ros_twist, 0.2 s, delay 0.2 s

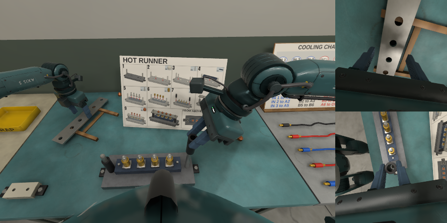R 315 -76 195, -1 47 -88, 100 1 0, 25. L 567 374 45, 0 0 -100, -37 -93 0, 74. Base. Camera 110 -3 507, 70 -2 -71, -3 -100 0

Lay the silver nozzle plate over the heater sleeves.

right_twist: {linear: {x: -0.001, y: -0.001, z: -0.076}, angular: {x: 0.00, y: -0.02, z: 0.00}}
right_gripper: {position: 0.000}
left_twist: {linear: {x: 0.001, y: 0.001, z: -0.017}, angular: {x: 0.00, y: 0.00, z: 0.00}}
left_gripper: {position: 0.035}
cmd_vel: {linear: {x: 0.000, y: 0.000}, angular: {z: 0.00}}
